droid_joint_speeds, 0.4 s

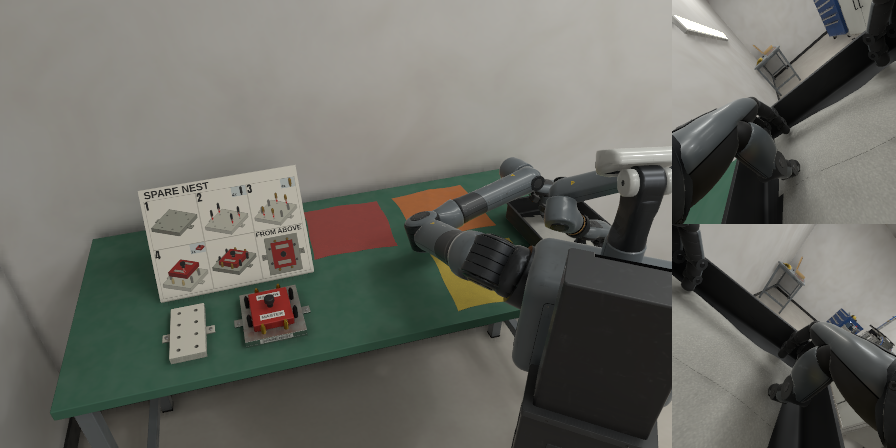R joints 122 19 -114 90 -90 90 -42, 503 -3 849, 15 -19 -97, 59 -77 24, 27, tips 17 17 124, 26 78 125, 6 44 75, -13 40 67. L joints 46 53 -39 99 78 -50 -10, 659 113 848, 15 -19 -97, -59 77 -24, 27, tips 17 -17 124, 26 -78 125, 6 -44 75, -13 -40 66. Torso joints 519. Base. Camera -804 128 1778, 73 37 -58, 41 -91 -6

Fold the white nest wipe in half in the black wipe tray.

[-0.01, -0.01, 0.04, 0.00, 0.03, 0.00, 0.01, 0.68, 0.000, -0.005, 0.000, 0.000, 0.000, 0.000, 0.000, 0.000, 0.000, 0.000, 0.000, 0.000, -0.01, 0.09, -0.02, 0.06, 0.04, -0.02, 0.01, 0.67, 0.000, 0.008, -0.002, 0.000, 0.000, 0.000, 0.000, 0.000, 0.000, 0.000, 0.000, 0.000, 0.001, 0.000, 0.000, 0.000]
